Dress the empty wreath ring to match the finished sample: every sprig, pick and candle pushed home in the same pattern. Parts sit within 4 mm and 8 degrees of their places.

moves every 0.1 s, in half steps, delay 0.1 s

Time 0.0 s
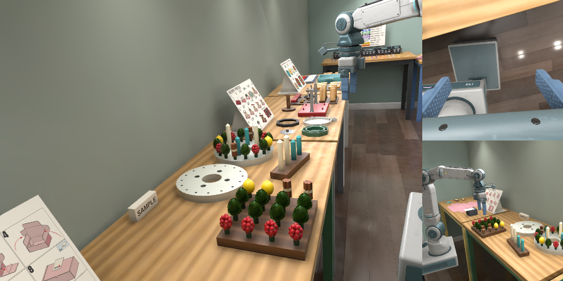C519 R613565521500600500557500582110e650504441

hold
R500496500
R500486500e500486500
R500472500e500468500
R500458500e500456500
R500448500e500456500
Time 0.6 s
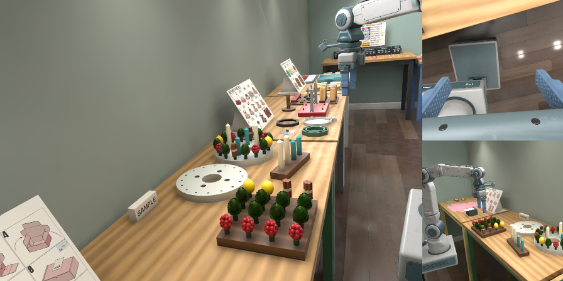C519 R613559521500600500557500582110e650499441

R500444500e500458500
R500452500e500458500
R500458500e500458500
R500460500e500458500
R500460500e500458500
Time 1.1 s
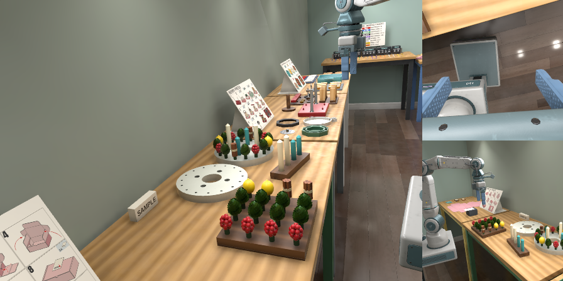C519 R613547521500600500557500582110e650488441

R500460500e500458500
R500460500e500458500
R500458500e500458500
R500460500e500458500
R500466500e500458500
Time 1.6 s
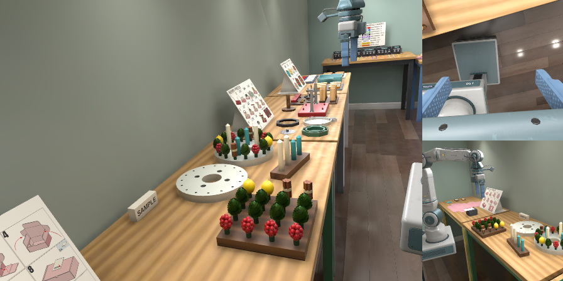C519 R613536521500600500557500582110e650477441

R500478500e500466500
hold
hold
hold
hold
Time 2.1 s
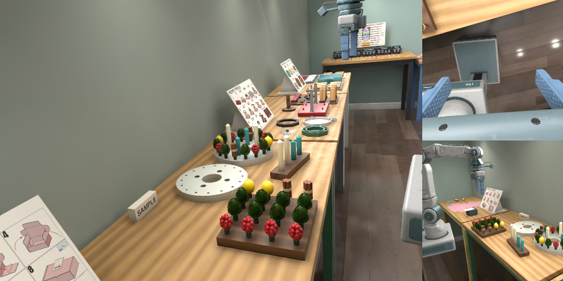C519 R613533521500600500557500582110e650473441

hold
B500500495
B500500486
B500500472
R501500502 B500500459
B500500448
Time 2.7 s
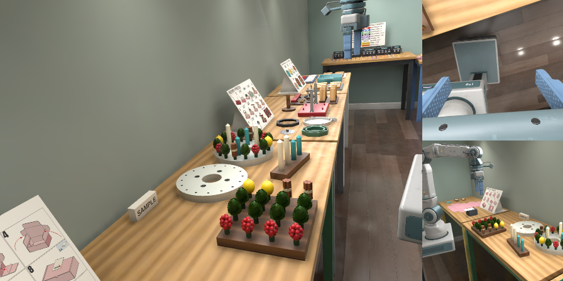C519 R619533524500600500562500578110e651473442

R503500501 B499500440
B499500432
B500500426
B500500422
R501500502 B500500420
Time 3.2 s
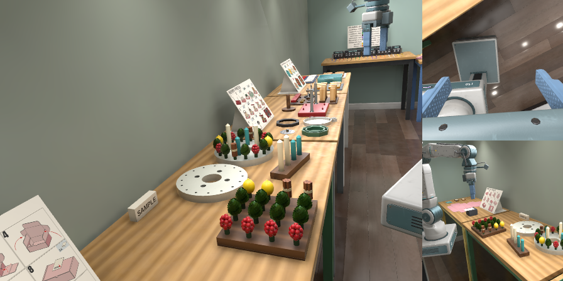C519 R644533531500600500580500561110e654473444

B499500419
B499500421
B500500425
B500500432
R498500501 B500500440
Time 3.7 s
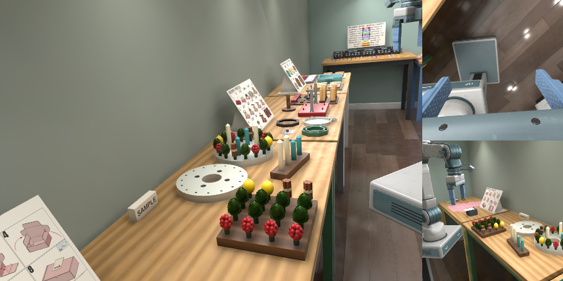C519 R673533532500600500593500536110e658473446

B500500449
B500500460
R498500501 B499500472
R498500501 B500500485
B503500496
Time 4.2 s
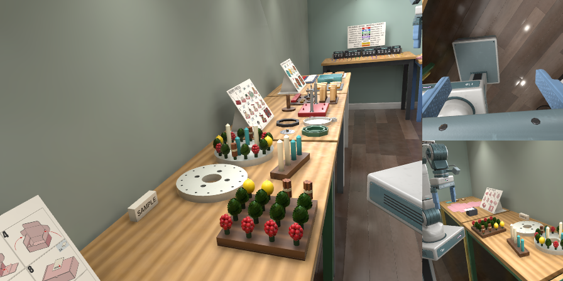C519 R686533530500600501597500524110e660473446

R498500501 B511500506
B524500513
B538501520
B549501525
R496502506 B557502529
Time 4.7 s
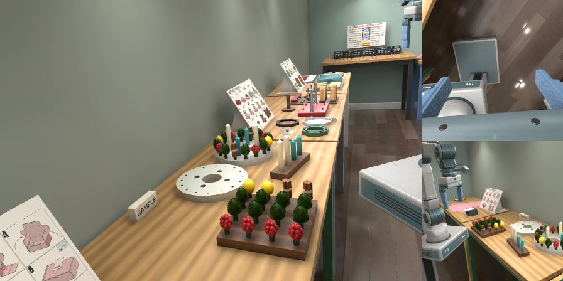C519 R677533545500600501596500528110e656473460

B562502530
R498500501 B565502531
B564502530
B560502529
B552501525
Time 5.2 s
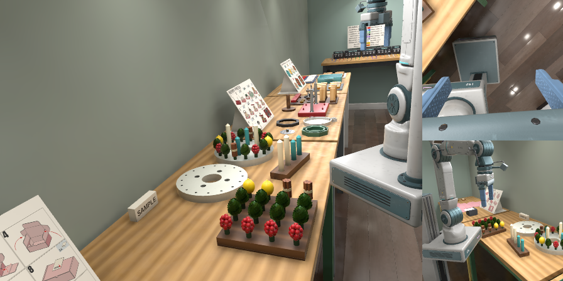C519 R654533578500600500592500539110e643473491

B542501519
B530501514
R503498496 B516500508
B508500506
B512500517
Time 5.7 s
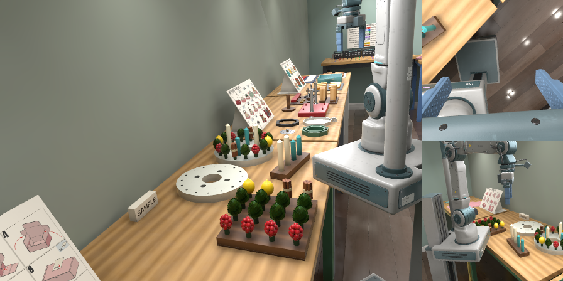C519 R643533591500600500590500543110e636473503

B522501532
B526501537
B518501526
hold
hold
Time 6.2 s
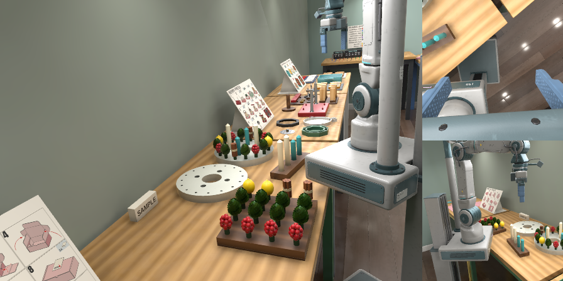C519 R629533598500600500586500551110e630473511

hold
hold
hold
hold
R488500486500498500460
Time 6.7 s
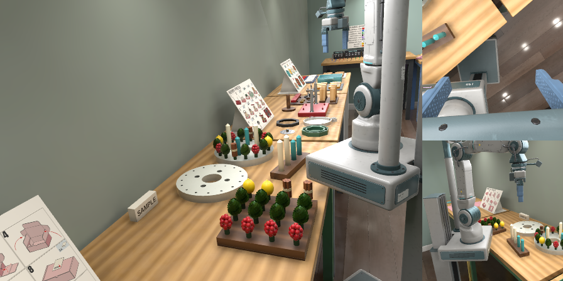C519 R631533598500600500586500551110e631473510

R470500472500494500460
R450500449500490500463
R437500433501488502500
R427502423501484502500
R423504420500482500500
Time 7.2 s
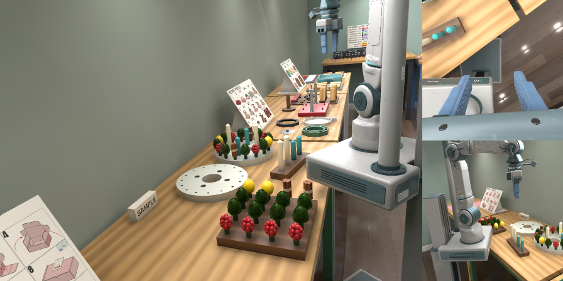C519 R617533584499600501581500559055e632473498

R421506419500478500500
R421506419501478502500
R421508419501476502500
R421510419499474503500
R422514421499474503500
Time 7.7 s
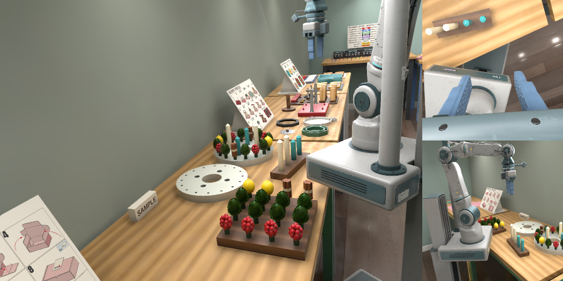C519 R596536563499600502566499575055e637476484

R422514421499472503500
R422516421501472502500
R422518421501472502500e508504489
R422522421499470503500e504502495
R422524421499468503500
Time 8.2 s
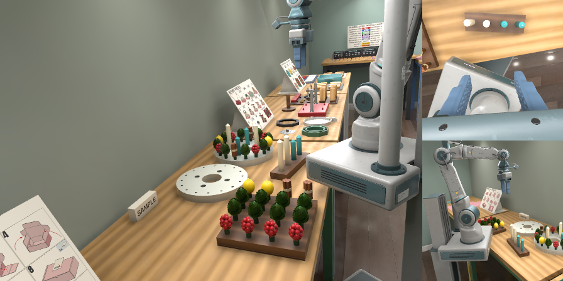C519 R575541542497600502545499589055e640477480

R422528421499468503500
R423530423499470503500
R423534423499470503500
R423536423500468504500
R423540425500468504500
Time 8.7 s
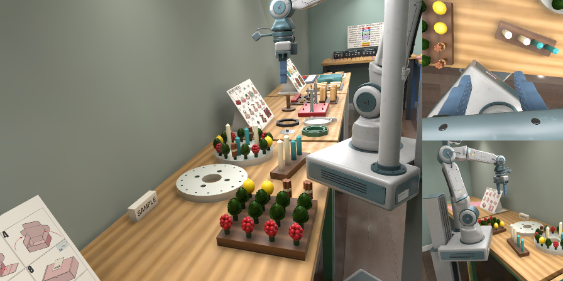C519 R555549522496600502518499598055e637475487

R426544425497470504500
R427550427497470504500
R428554429499470503500
R429558431499472503500
R432564433499472503500
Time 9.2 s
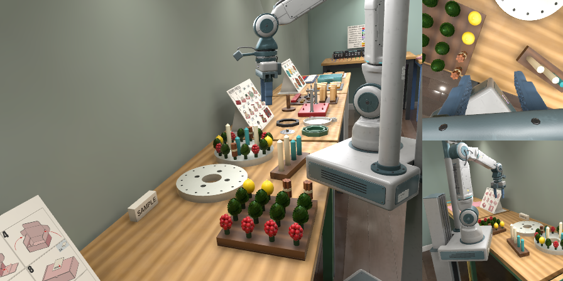C519 R536562502494600500491499600055e622473506

R434568437497474504500
R437574438497476504500
R441580440499476503500
R444586443499478503500
R451592448499480503500
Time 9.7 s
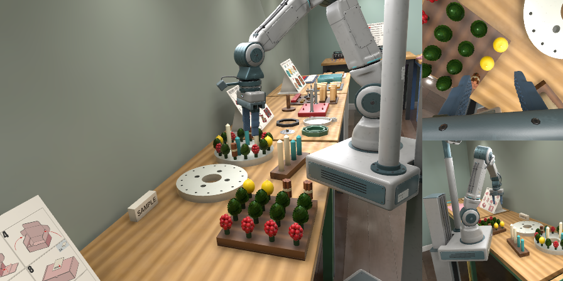C519 R521582487493600498470500595055e593481523

R455596456499482503500e396556512
R461596464499484503500
R467592470498488501500
R477576478
R485554488
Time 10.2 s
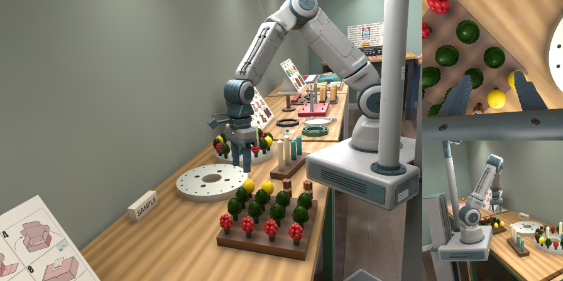C519 R511605477493600496458500591055e570495523

R491526496
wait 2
R501500502
hold
R500500500500498500500
R499506503
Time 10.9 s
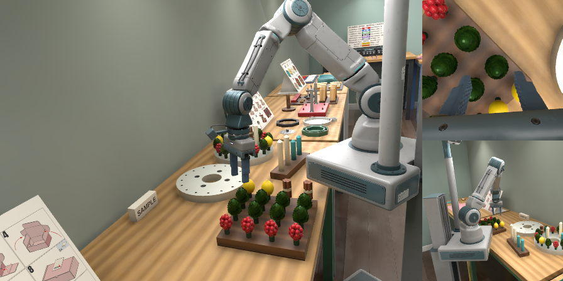C519 R510609476492600496458500591055e568497523

R499518507
R501536511
R502552508
R500562504
R501564502
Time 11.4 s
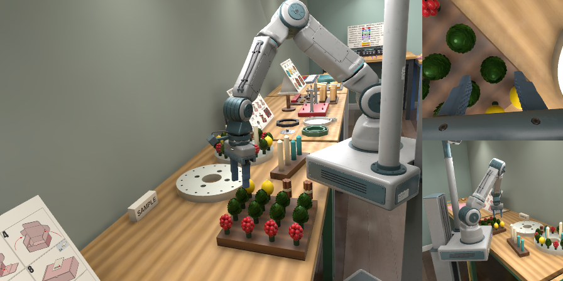C519 R510617478492600496458500591055e563501522

R501558502
R503544501
R500528500
hold
R500502500
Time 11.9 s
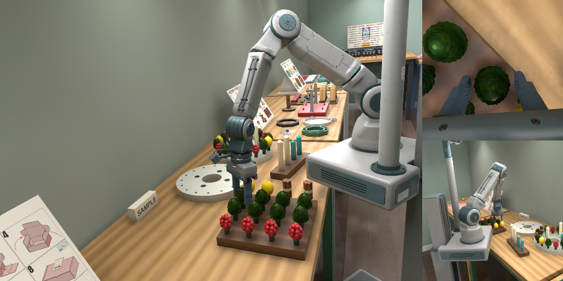C519 R510629478492600496457500590055e558506520

hold
R501500502501500502460
R500500500500500500460
R502498499500500500460
hold
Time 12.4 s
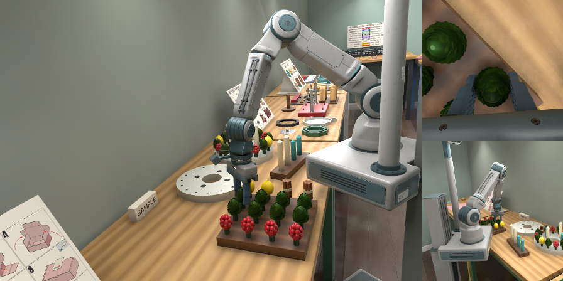C519 R510629478492600496457500590040e558506520

hold
R500500500
hold
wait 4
R500482500
R499460503
